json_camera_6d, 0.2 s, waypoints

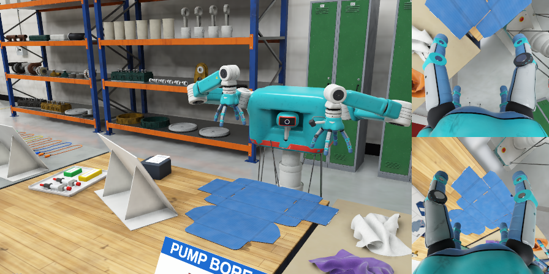R 107 -72 1630, 2 96 27, 84 13 -53, 126, tips 0 -73 123, 72 0 123, 0 72 123, -72 0 123. L 492 42 1426, 2 96 27, -84 -13 52, 126, tips 0 73 123, 73 0 123, 0 -73 123, -73 0 123. Base. Camera 1454, -2 -96 -26
{"right": {"position": [0.107, -0.072, 1.630], "rotation": [0.544, -0.236, 0.805, 0.839, 0.128, -0.529], "gripper": 0.126, "thumb": [0.000, -0.073, 0.123], "index": [0.072, 0.000, 0.123], "middle": [0.000, 0.072, 0.123], "ring": [-0.072, 0.000, 0.123]}, "left": {"position": [0.492, 0.042, 1.426], "rotation": [-0.536, 0.237, -0.810, -0.844, -0.126, 0.522], "gripper": 0.126, "thumb": [0.000, 0.073, 0.123], "index": [0.073, 0.000, 0.123], "middle": [0.000, -0.073, 0.123], "ring": [-0.073, 0.000, 0.123]}, "base": [0.000, 0.000, 0.000]}

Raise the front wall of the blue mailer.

{"right": {"position": [0.108, -0.073, 1.630], "rotation": [0.544, -0.234, 0.806, 0.839, 0.128, -0.529], "gripper": 0.126, "thumb": [0.000, -0.073, 0.123], "index": [0.072, 0.000, 0.123], "middle": [0.000, 0.072, 0.123], "ring": [-0.072, 0.000, 0.123]}, "left": {"position": [0.493, 0.041, 1.427], "rotation": [-0.536, 0.234, -0.811, -0.844, -0.127, 0.522], "gripper": 0.126, "thumb": [0.000, 0.073, 0.123], "index": [0.073, 0.000, 0.123], "middle": [0.000, -0.073, 0.123], "ring": [-0.073, 0.000, 0.123]}, "base": [0.001, 0.001, -0.017]}
